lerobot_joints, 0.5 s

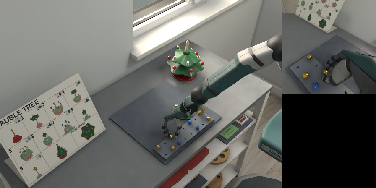R joints -44 28 111 11 42, 438 413 40, -27 30 -92, 96 18 -22, 22, tips 14 28 124, 24 65 125, 6 64 125. Torso joints 585. Camera -145 1190 1195, 52 -52 -68, -71 -71 0
{"j1.pos": -44.1, "j2.pos": 27.7, "j3.pos": 110.7, "j4.pos": 11.2, "j5.pos": 42.1, "grip.pos": 23, "thumb_x.pos": 14.3, "thumb_y.pos": 27.8, "thumb_z.pos": 124.2, "index_x.pos": 23.9, "index_y.pos": 65.4, "index_z.pos": 125.4, "middle_x.pos": 5.9, "middle_y.pos": 64.4, "middle_z.pos": 124.7, "t1.pos": 585.2}

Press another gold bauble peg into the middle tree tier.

{"j1.pos": -44.2, "j2.pos": 27.7, "j3.pos": 110.7, "j4.pos": 10.7, "j5.pos": 37.9, "grip.pos": 25, "thumb_x.pos": 14.5, "thumb_y.pos": 26.8, "thumb_z.pos": 124.2, "index_x.pos": 23.9, "index_y.pos": 66.3, "index_z.pos": 125.0, "middle_x.pos": 5.9, "middle_y.pos": 67.4, "middle_z.pos": 124.9, "t1.pos": 585.2}
